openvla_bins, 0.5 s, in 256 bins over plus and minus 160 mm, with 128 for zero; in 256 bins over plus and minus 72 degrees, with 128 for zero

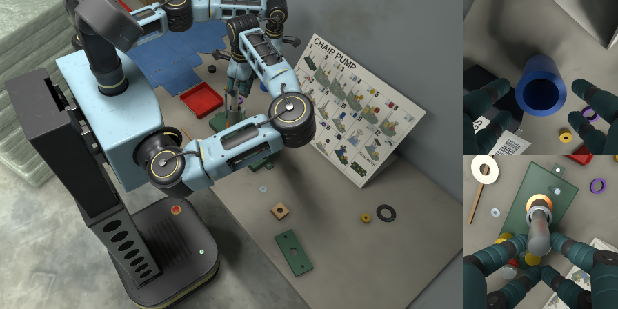R 28 -193 1080, 0 56 83, 41 -76 51, 15, tips 18 -17 130, 19 14 131, -19 6 131, -19 -4 131. L 138 -324 1282, 0 55 83, -25 81 -54, 57, tips 18 37 131, 19 -37 131, -19 -37 131, -19 36 131. Base. Camera 999, 0 -55 -83

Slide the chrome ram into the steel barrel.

128 134 137 128 128 128 2 128 128 128 128 128 128 128 128 128 128 128 128 128 128 128 128 128 128 131 128 128 128 128 128 128 128 128 128 128 128 128 128 128 128
